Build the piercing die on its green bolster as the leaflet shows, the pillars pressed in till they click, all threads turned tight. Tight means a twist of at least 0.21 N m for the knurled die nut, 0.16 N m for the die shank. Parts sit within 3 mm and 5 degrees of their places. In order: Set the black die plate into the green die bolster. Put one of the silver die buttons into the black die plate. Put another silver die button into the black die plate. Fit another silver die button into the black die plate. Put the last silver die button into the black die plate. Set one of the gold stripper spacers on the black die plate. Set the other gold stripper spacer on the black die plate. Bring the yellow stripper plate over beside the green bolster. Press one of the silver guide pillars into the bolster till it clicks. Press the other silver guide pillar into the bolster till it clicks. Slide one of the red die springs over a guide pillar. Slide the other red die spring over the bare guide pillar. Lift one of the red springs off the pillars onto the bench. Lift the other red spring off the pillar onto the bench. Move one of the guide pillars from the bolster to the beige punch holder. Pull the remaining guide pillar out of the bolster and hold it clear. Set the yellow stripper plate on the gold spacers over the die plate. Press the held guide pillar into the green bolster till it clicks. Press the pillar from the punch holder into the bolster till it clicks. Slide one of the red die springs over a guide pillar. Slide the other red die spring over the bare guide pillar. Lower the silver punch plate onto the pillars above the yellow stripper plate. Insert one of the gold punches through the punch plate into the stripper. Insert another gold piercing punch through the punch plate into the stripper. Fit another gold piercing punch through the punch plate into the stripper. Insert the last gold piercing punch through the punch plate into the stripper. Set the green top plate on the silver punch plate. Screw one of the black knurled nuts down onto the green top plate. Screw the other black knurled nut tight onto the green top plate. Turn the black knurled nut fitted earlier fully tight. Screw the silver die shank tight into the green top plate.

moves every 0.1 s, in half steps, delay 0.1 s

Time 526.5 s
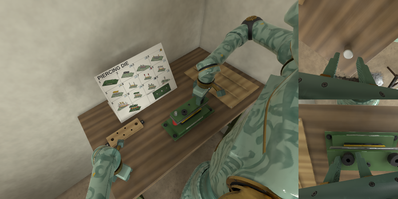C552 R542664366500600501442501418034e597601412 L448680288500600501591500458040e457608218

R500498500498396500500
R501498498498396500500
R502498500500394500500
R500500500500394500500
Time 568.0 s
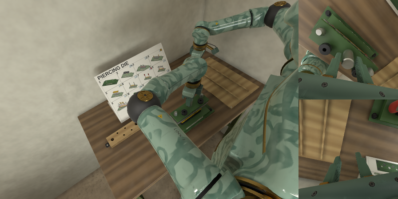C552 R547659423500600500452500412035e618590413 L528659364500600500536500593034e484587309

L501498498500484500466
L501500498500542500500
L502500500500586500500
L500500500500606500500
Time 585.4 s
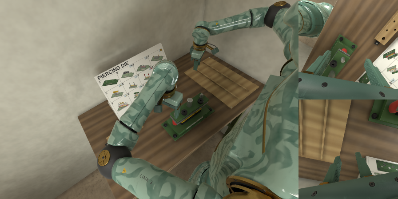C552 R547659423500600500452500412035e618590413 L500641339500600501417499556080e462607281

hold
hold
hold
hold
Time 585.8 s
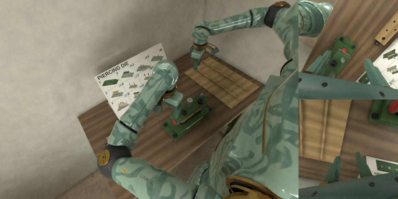C552 R547659423500600500452500412035e618590413 L500641339500600500417499556080e462607281

hold
hold
hold
hold
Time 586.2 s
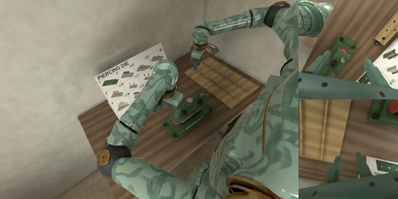C552 R547659423500600500452500412035e618590413 L500641339500600500417499556080e462607281

done
